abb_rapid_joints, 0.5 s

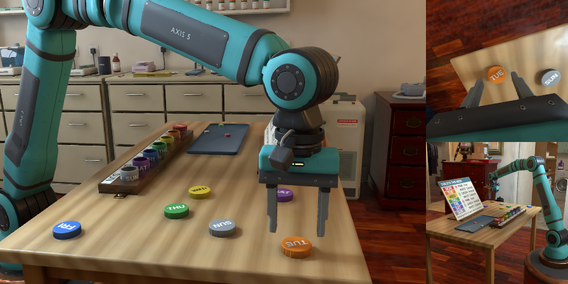R joints 41 22 87 0 70 -111, 665 -531 805, 0 0 -100, -94 34 0, 60. Camera 489 -1068 1091, 9 96 -26, 99 -10 -3
MoveAbsJ [41.3,22.4,87.0,0.3,70.4,-111.4], vmax, fine, tool0;
g_MoveTo 60.2;

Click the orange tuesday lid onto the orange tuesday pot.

MoveAbsJ [41.2,23.0,88.5,0.3,68.2,-111.3], vmax, fine, tool0;
